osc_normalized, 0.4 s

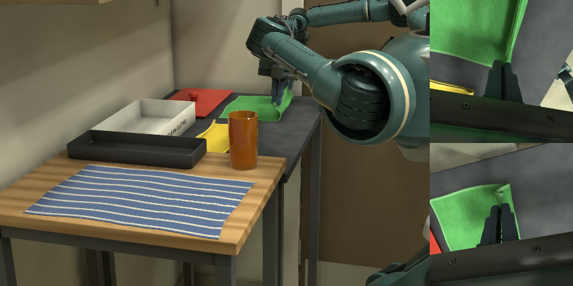R 625 -257 57, 23 -8 -97, -86 -49 -16, 4. L 532 -93 57, 12 0 -99, -87 -49 -10, 3. Base. Camera -605 1241 547, 68 -65 -33, -70 -72 -3

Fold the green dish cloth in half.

[0.405, 0.224, -0.001, 0.079, -0.272, 0.008, 0.90, 0.417, 0.232, -0.007, -0.054, -0.196, -0.004, 1.00, 0.000, 0.000, 0.000]
